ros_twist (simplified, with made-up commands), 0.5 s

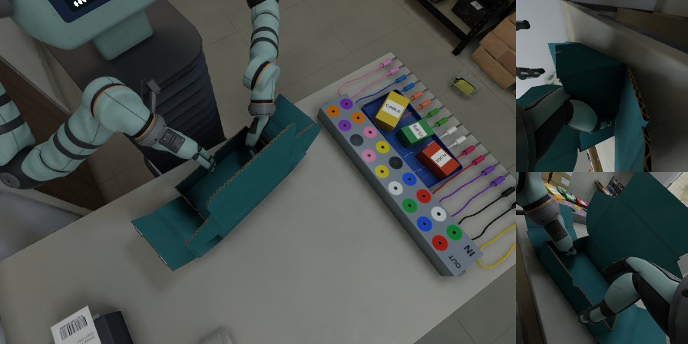R 360 -57 121, -1 11 -99, 95 32 3, 74, tips 13 -3 104, 17 84 105, 3 84 105. L 441 96 23, 71 10 -70, -7 100 7, 0, tips 13 -34 104, 17 -44 104, 5 -43 106. Base. Camera 638 -114 697, -26 22 -94, 66 75 0

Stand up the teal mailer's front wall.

right_twist: {linear: {x: 0.058, y: -0.177, z: 0.009}, angular: {x: -0.12, y: -0.16, z: 0.52}}
right_gripper: {position: 0.045}
right_thumb: {thumb_x: 0.000, thumb_y: 0.029, thumb_z: -0.001}
right_index: {index_x: 0.000, index_y: -0.021, index_z: 0.001}
right_middle: {middle_x: 0.000, middle_y: -0.014, middle_z: 0.001}
left_twist: {linear: {x: 0.000, y: -0.002, z: 0.000}, angular: {x: 0.00, y: 0.00, z: 0.00}}
left_gripper: {position: 0.000}
left_thumb: {thumb_x: 0.000, thumb_y: 0.000, thumb_z: 0.000}
left_index: {index_x: 0.000, index_y: 0.000, index_z: 0.000}
left_middle: {middle_x: 0.000, middle_y: 0.000, middle_z: 0.000}
cmd_vel: {linear: {x: 0.000, y: 0.000}, angular: {z: 0.000}}
